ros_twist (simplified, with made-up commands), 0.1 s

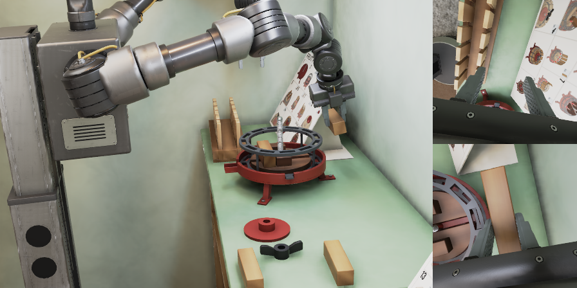R 692 3 184, 22 32 -92, 97 -12 20, 33. L 552 401 271, 0 0 -100, 100 -8 0, 60. Base. Camera 141 -1444 676, 14 93 -34, 98 -17 -6

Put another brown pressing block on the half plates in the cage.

right_twist: {linear: {x: -0.221, y: 0.017, z: 0.089}, angular: {x: 0.06, y: 0.45, z: 0.10}}
right_gripper: {position: 0.000}
left_twist: {linear: {x: 0.000, y: 0.000, z: 0.000}, angular: {x: 0.00, y: 0.00, z: 0.00}}
left_gripper: {position: 0.060}
cmd_vel: {linear: {x: 0.000, y: 0.000}, angular: {z: 0.00}}
